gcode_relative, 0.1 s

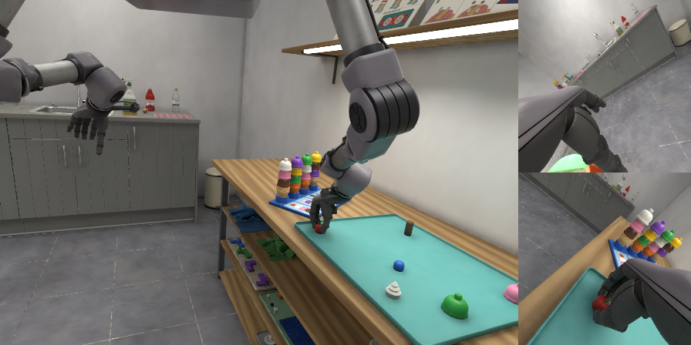R 263 -362 805, 0 0 -100, 94 34 0, 22, tips 15 26 125, 22 64 126, 5 63 126, -11 40 62, -27 38 56. L 312 333 1008, 9 21 -97, -76 -61 -21, 96, tips 15 12 123, 26 -105 124, 5 -106 125, -16 -106 122, -40 -102 103. Base. Camera -623 -117 1211, 96 -5 -27, -3 -100 8

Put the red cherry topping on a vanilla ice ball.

T1 G91 G1 X1.6 Y1.6 Z8.1 A0.0 B0.0 C0.0 S7.1
T1 M100 (index) -0.1 1.0 -0.1
T1 M100 (ring) 0.0 1.0 -0.5
T1 M100 (little) -0.1 1.0 -1.6
